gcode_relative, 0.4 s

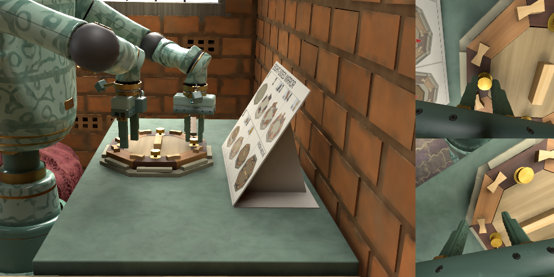R 326 -50 902, 0 0 -100, 13 99 0, 60. L 479 67 880, 0 0 -100, -100 2 0, 24. Base. Camera 650 -1239 1284, -10 95 -29, 99 11 2

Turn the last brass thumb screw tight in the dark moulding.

T1 G91 G1 X41.6 Y-78.7 Z-0.5 A0.2 B0.1 C11.4 S59.8
T2 G91 G1 X0.0 Y0.0 Z0.0 A-0.1 B-0.1 C-48.0 S13.7
